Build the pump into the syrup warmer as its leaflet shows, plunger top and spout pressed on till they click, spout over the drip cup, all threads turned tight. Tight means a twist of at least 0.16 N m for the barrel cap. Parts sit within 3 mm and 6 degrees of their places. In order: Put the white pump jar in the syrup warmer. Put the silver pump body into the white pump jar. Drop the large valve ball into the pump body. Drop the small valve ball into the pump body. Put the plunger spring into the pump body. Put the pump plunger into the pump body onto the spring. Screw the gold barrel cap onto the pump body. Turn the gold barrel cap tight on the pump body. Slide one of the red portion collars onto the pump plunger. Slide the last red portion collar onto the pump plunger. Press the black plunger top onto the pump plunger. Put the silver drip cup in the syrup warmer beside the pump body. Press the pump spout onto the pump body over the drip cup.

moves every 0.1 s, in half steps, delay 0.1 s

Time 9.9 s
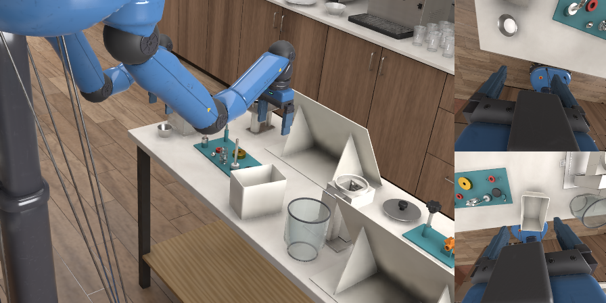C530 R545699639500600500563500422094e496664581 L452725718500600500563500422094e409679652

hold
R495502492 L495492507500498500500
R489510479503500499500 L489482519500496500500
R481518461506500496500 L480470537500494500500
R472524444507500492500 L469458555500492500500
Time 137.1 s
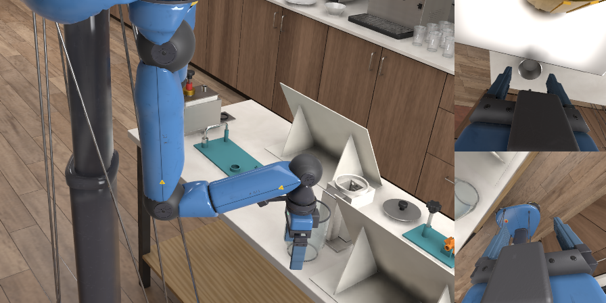C530 R551723520500600500502500400094e474686518 L454753745500600500563500422074e465675669

hold
L502512501
L502524501
L502528501
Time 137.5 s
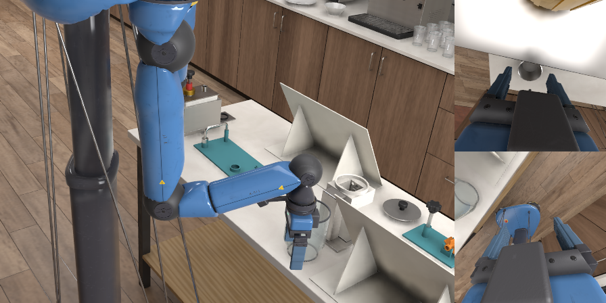C530 R551723520500600500502500400094e474686518 L454755745500600500563500422074e465675669

L499530502
L500528500
L500520500
L500510500
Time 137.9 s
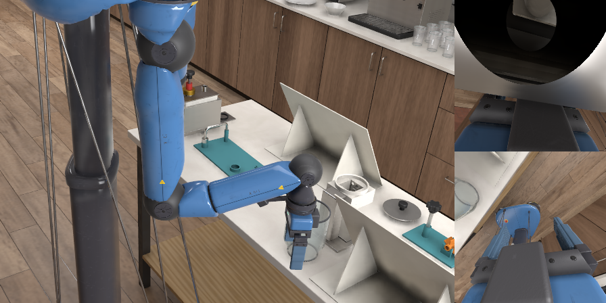C530 R551723520500600500502500400094e474686518 L454762745500600500563500422074e465674672

hold
hold
L500498500500502500460
L500498500500502500460
L500500500500500500460
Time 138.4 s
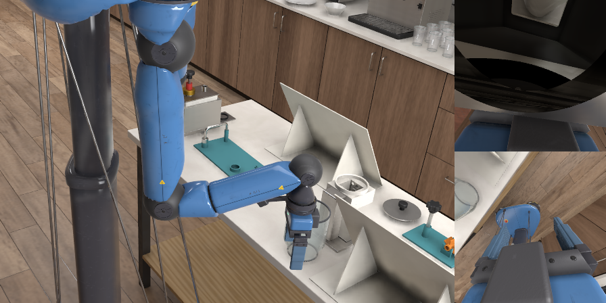C530 R551723520500600500502500400094e474686518 L454762746500600500562500422074e465673672

hold
L500500500500500500460
L500498500500500500460
L500498500500500500490
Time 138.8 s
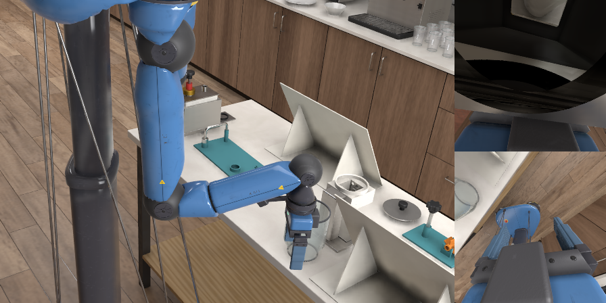C530 R551723520500600500502500400094e474686518 L454762745500600500562500422054e465673672

L500500500500500500490
L500500500500500500490
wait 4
L501484496
L505466491500498500500
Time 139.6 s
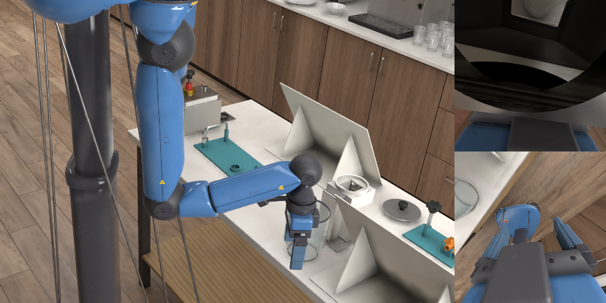C530 R551723520500600500502500400094e474686518 L454762745500600500562500422054e465673672

L522458470500494500500
L539458446498490499500
L553458434498488499500
L559456435500486500500
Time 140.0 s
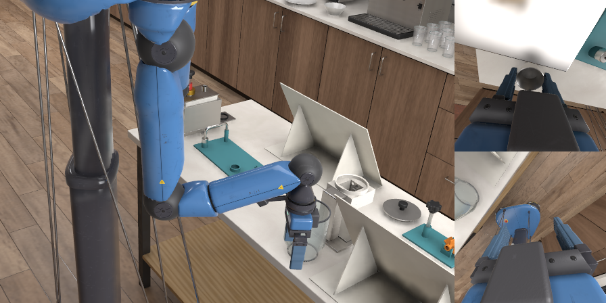C530 R551723520500600500502500400094e474686518 L460753737500600500567500425054e467679661

L567450448500482500500
L571444469499478497500
L574440498499478497500
L575440522498478499500
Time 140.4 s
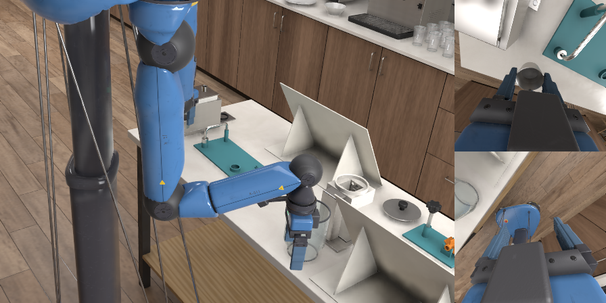C530 R551723520500600500502500400094e474686518 L475741728500600501577500436054e472684648

L573444538498480499500
L572448546498482499500
L571452555498484499500
L569456562501484498500
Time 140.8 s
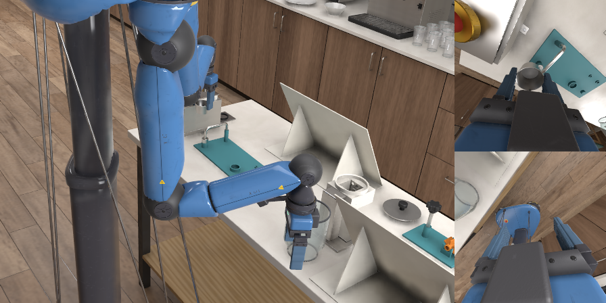C530 R551723520500600500502500400094e474686518 L491729737500600500586500448054e476681657

L566462568501486498500
L563468571500490500500
L562470573500490500500
L562472573503490499500
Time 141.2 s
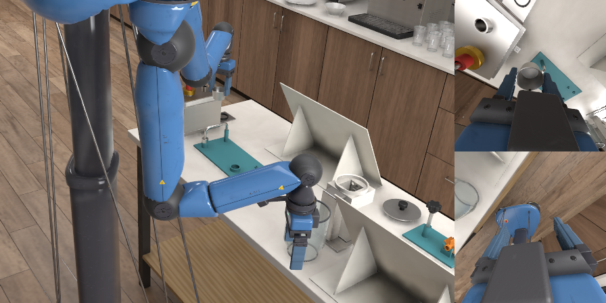C530 R551723520500600500502500400094e474686518 L506721752500600499590500457054e484672674

L559474571503492499500
L555476563501494498500
L541480550501494498500
L526486533502496501500
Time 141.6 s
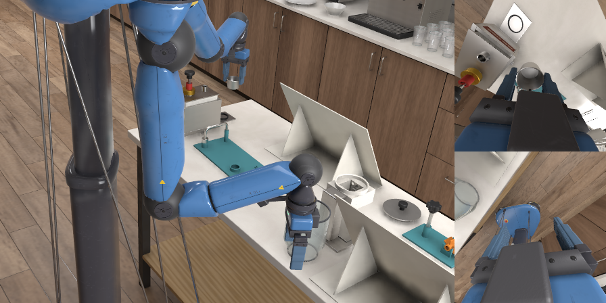C530 R551723520500600500502500400094e474686518 L519716767500600499593499463054e492657690

L513492516502498501500
hold
hold
hold
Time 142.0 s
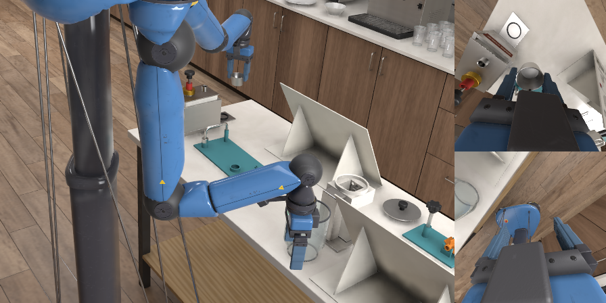C530 R551723520500600500502500400094e474686518 L521714770500600500593500464054e495650694

hold
L497500501
hold
hold
L500500500
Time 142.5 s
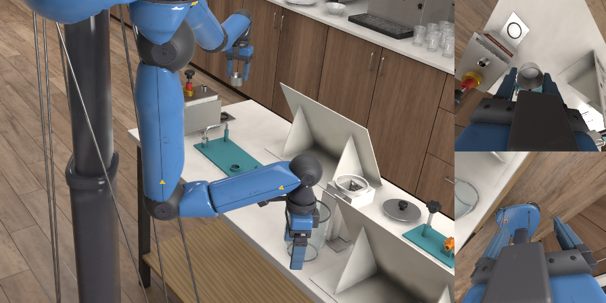C530 R551723520500600500502500400094e474686518 L521715770500600500593500464054e495650695

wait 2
B499502500
B495508500
B491517500
B487524500
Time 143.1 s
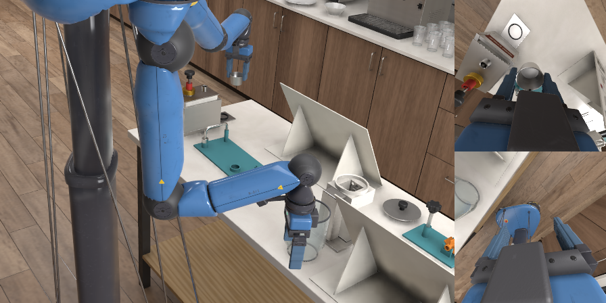C530 R550723522500600501502501400094e473686520 L520714772500600500593500464054e494650696

B484528500
B483530499
B484529499
B487524500
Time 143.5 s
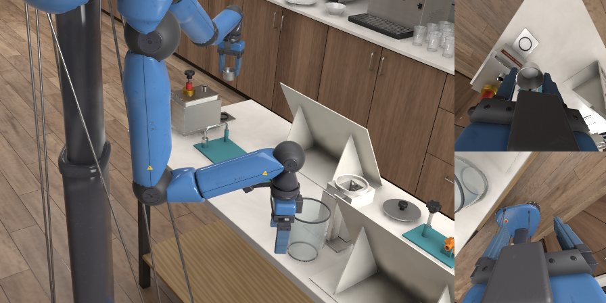C530 R542722535500600500502500400094e466686531 L512715785500600500593500464054e487650708

B491517500
B495508500
hold
hold
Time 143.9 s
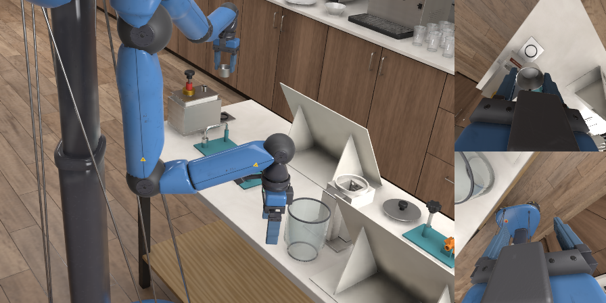C530 R538722542500600500502500400094e462686539 L509715792500600500593500464054e483650716

hold
hold
hold
hold
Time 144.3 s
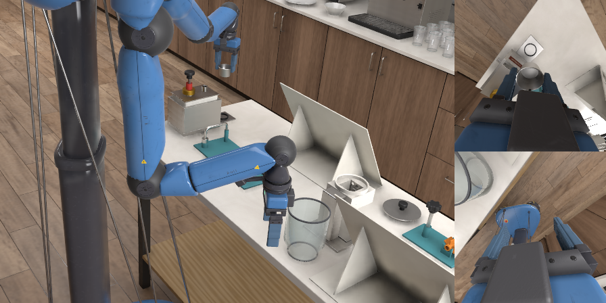C530 R539723541500600500502500400094e462686539 L509714791500600500593500464054e483650715

hold
hold
hold
hold
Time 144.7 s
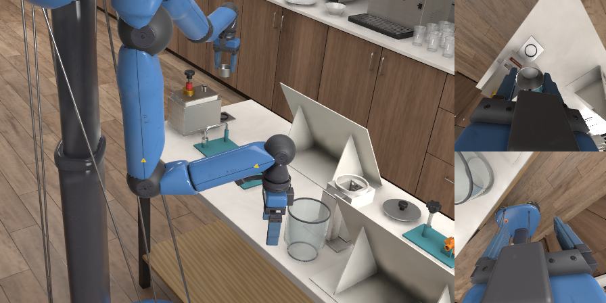C530 R539723541500600500502500400094e462686539 L509715791500600500593500464054e483650716

R500504500 L500504500
R499512502e500514500 L499514502e500514500
R499524502e500528500 L499526502e500530500
R500536500e500538500 L500536500e500538500
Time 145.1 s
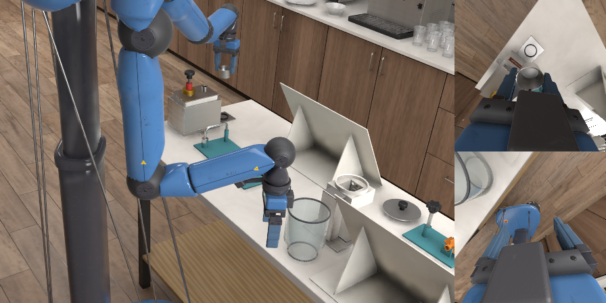C530 R539726541500600500502500400094e462689539 L509718791500600500593500464054e483653716

R501546498e498540499 L500544500e500540500
R501554498e496542500 L501552498e500540500
R500546500e498540499 L500546500e500540500
R500538500e500540500 L500538500e500540500
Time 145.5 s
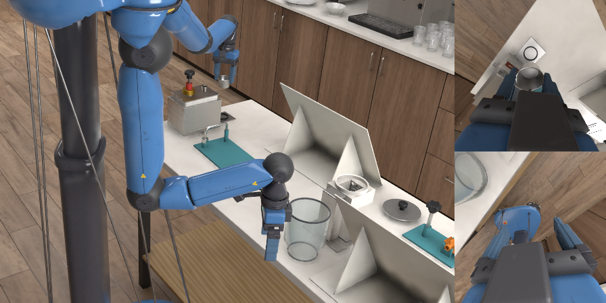C530 R539736541500600500502500400094e461696539 L509728791500600500593500464054e483660716

R500538500e500540500 L498536499e500540500
R498538499e500540500 L498538499e500540500
R498538499e500540500 L500538500e500540500
R500538500e500540500 L500538500e500540500
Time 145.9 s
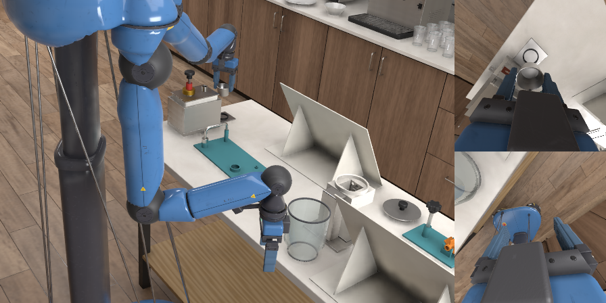C530 R539745541500600500502500400094e461705539 L509737791500600500593500464054e483669716

R500536500e502540501 L500536500e500540500
R500540500e500540500 L500538500e500540500
R500542500e500540500 L500540500e500540500
R500538500e500540500 L500538500e500540500
